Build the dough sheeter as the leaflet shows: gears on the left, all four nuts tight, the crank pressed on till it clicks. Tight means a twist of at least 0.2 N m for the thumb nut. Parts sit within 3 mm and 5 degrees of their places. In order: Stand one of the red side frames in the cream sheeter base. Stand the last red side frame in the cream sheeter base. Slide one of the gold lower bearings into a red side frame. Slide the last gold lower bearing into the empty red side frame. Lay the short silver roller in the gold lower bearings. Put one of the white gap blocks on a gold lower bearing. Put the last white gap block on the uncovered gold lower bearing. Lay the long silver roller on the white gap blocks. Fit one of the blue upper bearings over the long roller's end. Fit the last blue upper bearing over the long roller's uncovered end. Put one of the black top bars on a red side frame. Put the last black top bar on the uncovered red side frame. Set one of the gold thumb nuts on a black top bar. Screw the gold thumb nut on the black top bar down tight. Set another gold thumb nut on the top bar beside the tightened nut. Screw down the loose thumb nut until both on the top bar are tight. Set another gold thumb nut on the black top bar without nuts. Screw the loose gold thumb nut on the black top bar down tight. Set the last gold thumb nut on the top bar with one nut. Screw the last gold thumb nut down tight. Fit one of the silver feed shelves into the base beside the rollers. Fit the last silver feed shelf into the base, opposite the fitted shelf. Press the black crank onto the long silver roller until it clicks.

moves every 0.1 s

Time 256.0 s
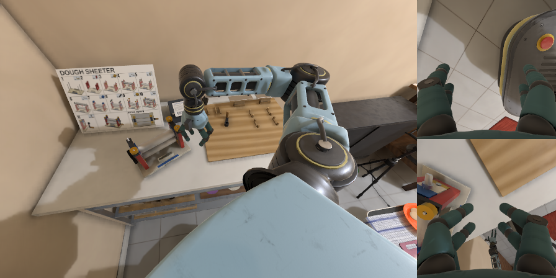C552 R491603333499600499593501463040t518472631i519528631m481528631r481472631e568553336 L440746187500600500572500570112t519566631i519434631m481434631r481566631e445616170 E456552

R571513520500481499500
R571512520501481499500
R571512519501481499500e554494450
R571512519501482499500e547495447
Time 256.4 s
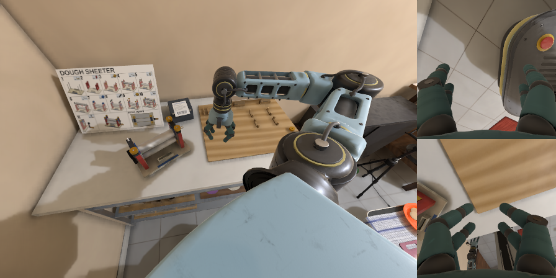C552 R513608339499600499598501482040t518472631i519528631m481528631r481472631e587551322 L440746187500600500572500570112t519566631i519434631m481434631r481566631e445616170 E456552

R570512519501482499500
R571513519500482499500
R570513519500481499500
R570512520500481499500e521495456
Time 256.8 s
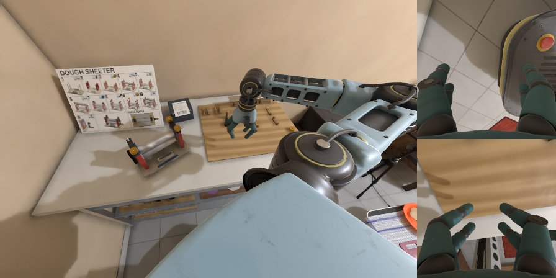C552 R535612346499600499600501502040t518472631i519528631m481528631r481472631e599549305 L440746187500600500572500570112t519566631i519434631m481434631r481566631e445617170 E456552

R570512520501481499500e517496459
R570512520501482499500e513497464
R571513519501482499500e510497469
R571513520501482499500e506499478
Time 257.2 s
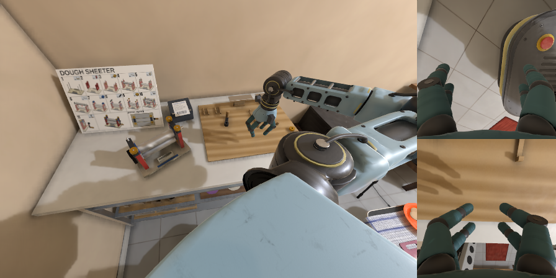C552 R557616352499600500598501522040t518472631i519528631m481528631r481472631e604548293 L440746187500600500572500570112t519566631i519434631m481434631r481566631e445616170 E456552

R570512520501481499500e504498483
R570512521501481499500e503499488
R570512520501481499500e501501495
R569512520501481499500e500503501
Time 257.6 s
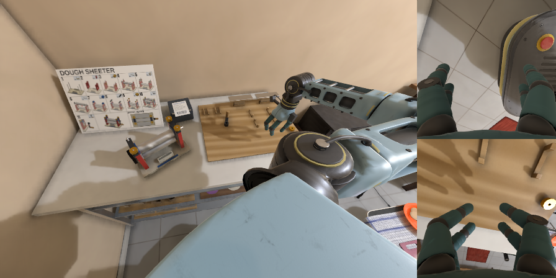C552 R576619358499600500592501539040t518472631i519528631m481528631r481472631e605548289 L440746187500600500572500570112t519566631i519434631m481434631r481566631e445616170 E456552

R569512520500482499500e499505506
R566512520501483499500e498507510
R563511519501485499500e497507514
R555510516501488499500e497508514
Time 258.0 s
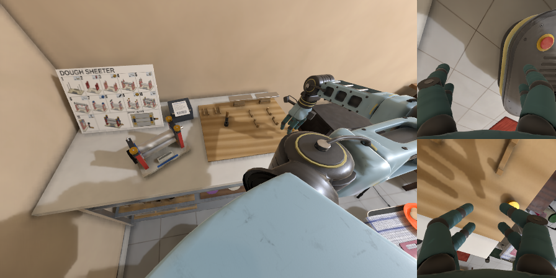C552 R597623364499600499583501556040t518472631i519528631m481528631r481472631e604550291 L440746187500600500572500570112t519566631i519434631m481434631r481566631e445617170 E456552

R545507513501492499500
R530505509
hold
hold
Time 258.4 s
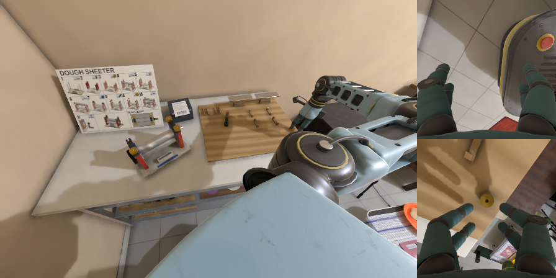C552 R612626368499600500578501563040t518472631i519528631m481528631r481472631e603551294 L439746187500600500572500570112t519566631i519434631m481434631r481566631e445616170 E456552

hold
R499499500500499499500
hold
hold
